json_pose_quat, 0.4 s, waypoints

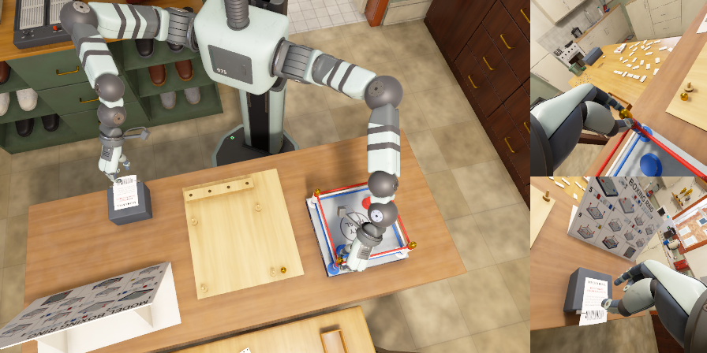R 563 -167 193, 0 1 -100, 100 0 0, 19, tips 13 17 105, 13 61 105, 5 36 62, -8 34 55. L 558 517 165, 7 -28 -96, -97 -23 -1, 6, tips 13 -25 105, 13 -50 105, 6 -37 56, -9 -35 50. Base. Camera 790 398 1137, -37 -16 -92, -38 93 -1
{"right": {"position": [0.563, -0.167, 0.193], "rotation": [0.003, -0.708, -0.707, -0.003], "gripper": 0.019, "thumb": [0.013, 0.017, 0.105], "index": [0.013, 0.061, 0.105], "middle": [0.005, 0.036, 0.062], "ring": [-0.008, 0.034, 0.055]}, "left": {"position": [0.558, 0.517, 0.165], "rotation": [0.089, 0.777, -0.613, 0.117], "gripper": 0.006, "thumb": [0.013, -0.025, 0.105], "index": [0.013, -0.050, 0.105], "middle": [0.006, -0.037, 0.056], "ring": [-0.009, -0.035, 0.050]}, "base": [0.000, 0.000, 0.000]}

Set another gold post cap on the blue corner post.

{"right": {"position": [0.563, -0.168, 0.193], "rotation": [0.006, -0.709, -0.705, -0.007], "middle": [0.005, 0.037, 0.062]}, "left": {"position": [0.558, 0.521, 0.148], "rotation": [0.088, 0.777, -0.611, 0.125], "gripper": 0.000, "thumb": [0.014, -0.030, 0.103], "index": [0.013, -0.046, 0.104], "middle": [0.005, -0.037, 0.057], "ring": [-0.009, -0.034, 0.050]}, "base": [0.000, -0.001, -0.001]}
